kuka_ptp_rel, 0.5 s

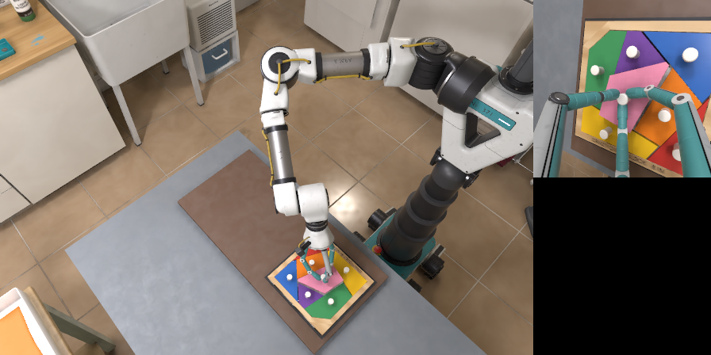R joints 90 48 -118 102 -89 36 -15, 505 -67 61, 18 42 -89, -37 -81 -46, 10, tips 0 -10 199, 11 7 199, -10 7 199. Torso joints 432. Base. Camera 881 91 1233, -36 -38 -85, -73 69 0

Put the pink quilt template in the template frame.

PTP_REL {A1 0.38, A2 -1.34, A3 -0.48, A4 0.25, A5 -3.79, A6 0.55, A7 5.41}
GRIP(0.0)
